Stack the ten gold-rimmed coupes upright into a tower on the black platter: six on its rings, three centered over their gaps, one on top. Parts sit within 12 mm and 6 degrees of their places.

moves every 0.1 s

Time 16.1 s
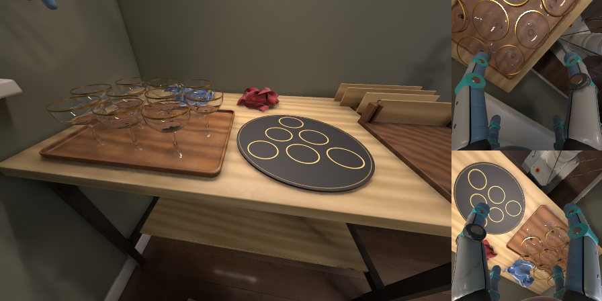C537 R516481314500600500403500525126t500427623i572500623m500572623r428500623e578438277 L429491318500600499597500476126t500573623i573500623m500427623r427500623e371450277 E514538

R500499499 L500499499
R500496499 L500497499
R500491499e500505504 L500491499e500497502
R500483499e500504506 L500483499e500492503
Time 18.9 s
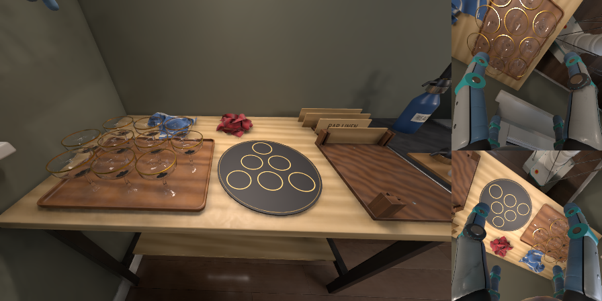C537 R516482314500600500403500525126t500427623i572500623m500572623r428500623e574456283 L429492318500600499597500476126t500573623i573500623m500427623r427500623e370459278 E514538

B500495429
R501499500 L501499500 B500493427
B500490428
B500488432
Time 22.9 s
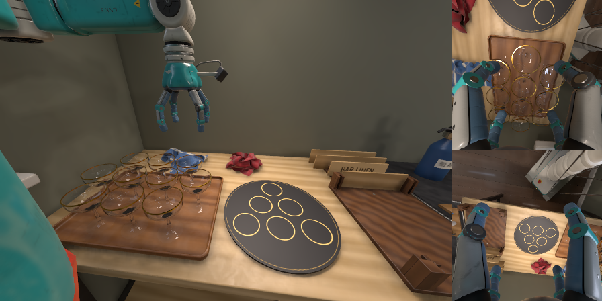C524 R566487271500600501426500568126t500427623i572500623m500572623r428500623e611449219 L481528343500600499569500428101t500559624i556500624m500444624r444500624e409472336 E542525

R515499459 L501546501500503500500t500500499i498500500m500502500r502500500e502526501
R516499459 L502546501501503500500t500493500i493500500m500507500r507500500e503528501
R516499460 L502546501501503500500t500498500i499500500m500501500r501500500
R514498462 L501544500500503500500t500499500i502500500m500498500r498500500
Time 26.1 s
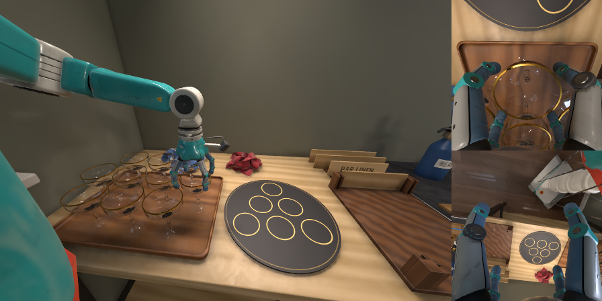C524 R575486247500600500426500567126t500427623i572500623m500572623r428500623e623449194 L482567343499600500564500423098t500556623i556500624m500445624r445500624e413495335 E542525

hold
Lt500491500i493500500m500507500r507500500
Lt500498500i499500500m500501500r501500500
Lt500495500i493500500m500507500r507500500
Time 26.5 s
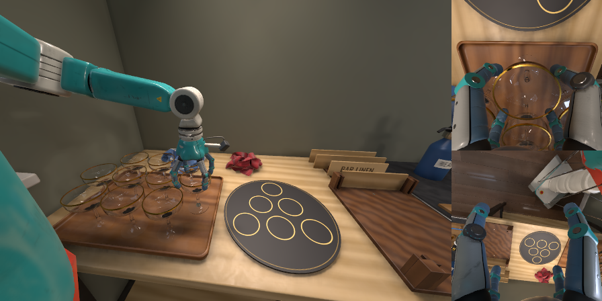C524 R575486247500600500426500567126t500427623i572500623m500572623r428500623e623449194 L482567343499600500564500423090t500551623i552500624m500448624r448500624e413495335 E542525

Lt500493500i489500500m500511500r511500500
Lt500491500i487500500m500513500r513500500
L499499499t500489499i486500499m500512499r513500499
L499496499
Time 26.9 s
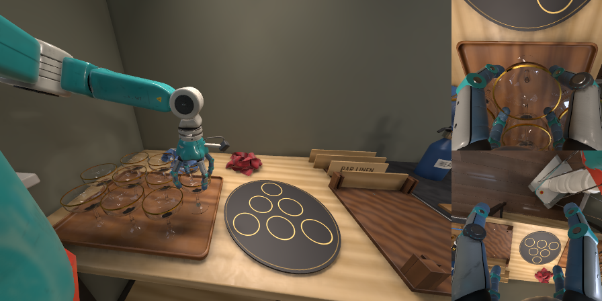C524 R575486247500600500426500567126t500427623i572500623m500572623r428500623e623449194 L482567342499600500564500423084t500549623i549500624m500452624r452500624e413495335 E542525

L500492499
L505486499
L511480498
L522474496
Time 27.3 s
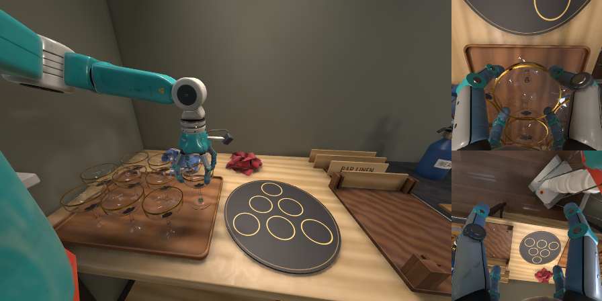C524 R575486247500600500426500567126t500427623i572500623m500572623r428500623e623449194 L486561342499600500564501423084t500549623i549500624m500452624r452500624e414494336 E542525

L533471494
L542473491
L547479488
L549489485500500499500
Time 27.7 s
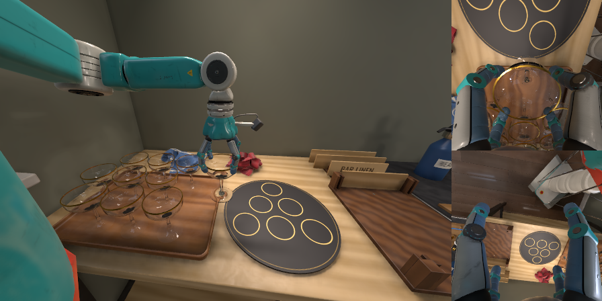C525 R575486247500600500426500567126t500427623i572500623m500572623r428500623e623449194 L502552339499600500564500423084t500549623i549500624m500452624r452500624e430496341 E542525

L550499484
L550505483
L551507484
L551507484
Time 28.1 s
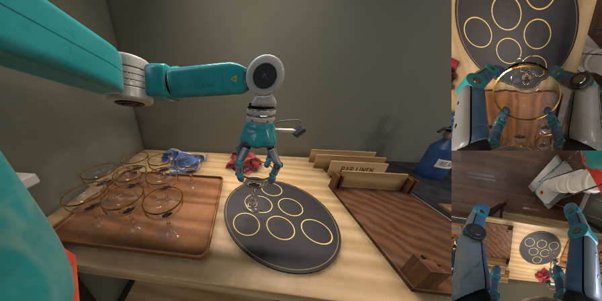C525 R575486247500600500426500567126t500427623i572500623m500572623r428500623e623449194 L527554331500600500563500423084t500549623i549500624m500452624r452500624e452502341 E542525

L551507484
L551508485
L551508485
L550507485
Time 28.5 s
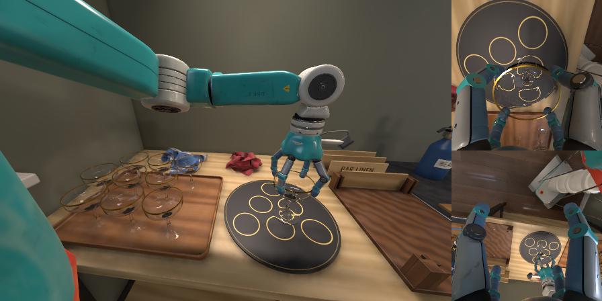C525 R575486247500600500426500567126t500427623i572500623m500572623r428500623e623449194 L546558325500600500563500423084t500549623i549500624m500452624r452500624e475504335 E542525

L548507486500500499500
L543506488
L534504490
L521502493
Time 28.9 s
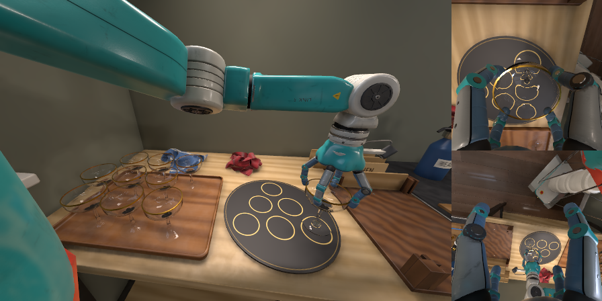C524 R575486247500600500426500567126t500427623i572500623m500572623r428500623e623449194 L566562320500600500563500423084t500549623i549500624m500452624r452500624e493502325 E542525

L509500496
hold
hold
hold
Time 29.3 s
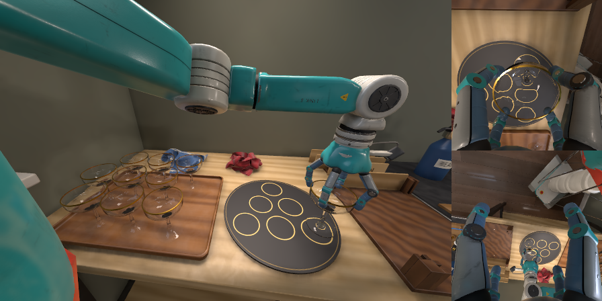C525 R575486247500600500426500567126t500427623i572500623m500572623r428500623e623449194 L567562320500600500563500423084t500549623i549500624m500452624r452500624e495502323 E542525

L499502499
L498506498
L498507498
L499506499
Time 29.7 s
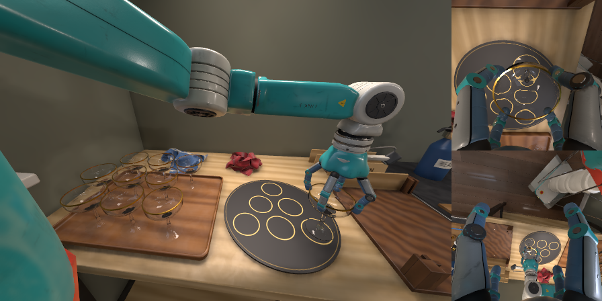C525 R575486247500600500426500567126t500427623i572500623m500572623r428500623e623449194 L567565319500600500563500423084t500549623i549500624m500452624r452500624e495503323 E542525

L499505499
L499503499
L499501499
hold
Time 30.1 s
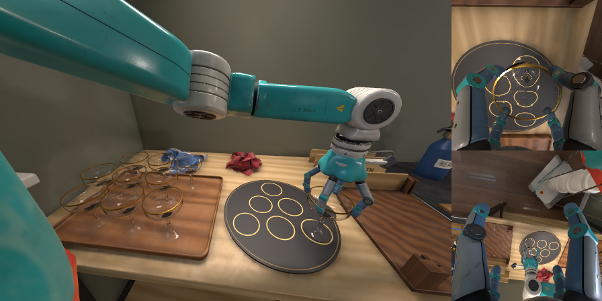C525 R575486247500600500426500567126t500427623i572500623m500572623r428500623e623449194 L567567319500600500563500423084t500549623i549500624m500452624r452500624e495504322 E542525

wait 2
Lt500495500i494500500m500506500r506500500
Lt500499500i500500501m500500501r500500501
Lt500501500i501500500m500498500r499500500
Lt500503500i502500500m500498500r497500500
Lt500504500i503500500m500497500r496500500
Lt500506500i506500500m500495500r495500500
Lt500504500
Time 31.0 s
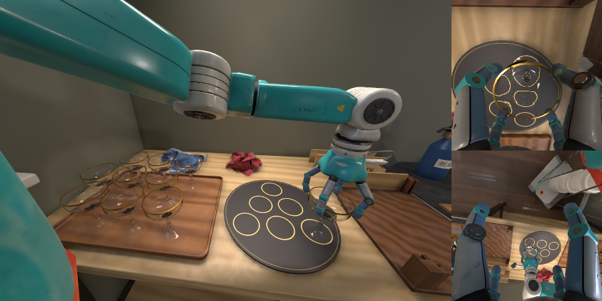C525 R575486247500600500426500567126t500427623i572500623m500572623r428500623e623449194 L567567319500600500563500423094t500554623i554500624m500448624r447500624e495504322 E542525

Lt500502500i502500499m500496499r497500499
hold
Li500500499
L499496500
L499491500
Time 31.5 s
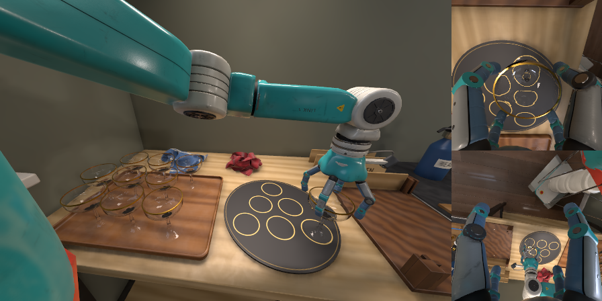C524 R575486247500600500426500567126t500427623i572500623m500572623r428500623e623449194 L567566319500600500563500423099t500556623i556500623m500444623r444500623e495504322 E542525

L499484499
L499477499
L491474504500501500500e492495509
L477473511500502500500e479496518
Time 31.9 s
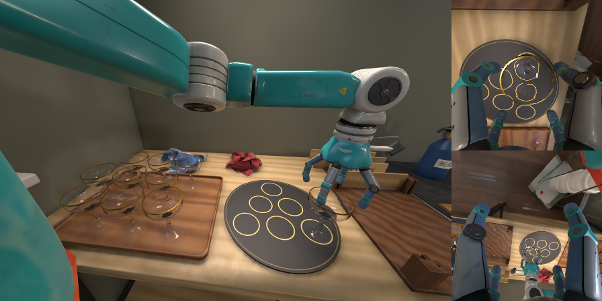C524 R575486247500600500426500567126t500427623i572500623m500572623r428500623e623449194 L566558320500600500563500422099t500556623i556500623m500444623r444500623e493501325 E542525

L463478518500502501500
L455486521500502501500
L453493522500503500500
L453497523499503500500
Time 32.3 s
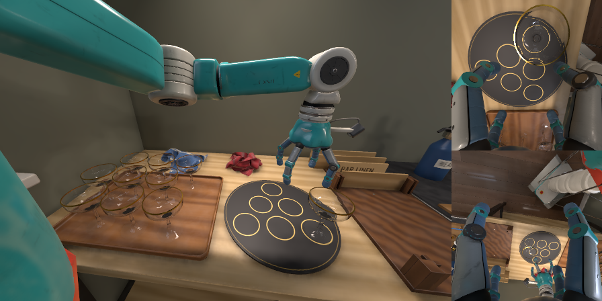C525 R575486247500600500426500567126t500427623i572500623m500572623r428500623e623449194 L551552327500600500561500421099t500556623i556500623m500444623r444500623e476500336 E542525

L452499524500503500500
L452499523500503501500
L453499522500503501500
L453499523500503500500
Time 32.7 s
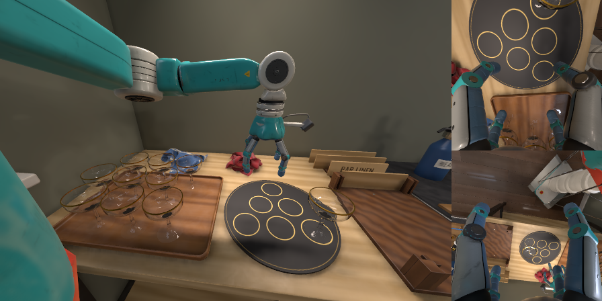C525 R575486247500600500426500567126t500427623i572500623m500572623r428500623e623449194 L528552339500600500556500417099t500556623i556500623m500444623r444500623e455499341 E542525

L452499523500503500500
L452498524500503500500e455494500
L453499523499503501500
L453500523500503501500
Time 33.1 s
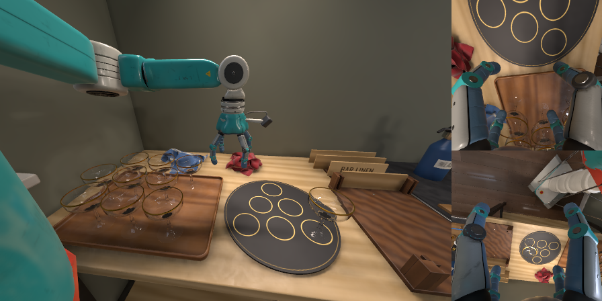C524 R575487247500600500426500567126t500427623i572500623m500572623r428500623e623449194 L507552350500600500553500415099t500556623i556500623m500444623r444500623e435496342 E542525

L453500523500503500500
L453502523500503500500
L453504523500503500500
L454508523500502500500
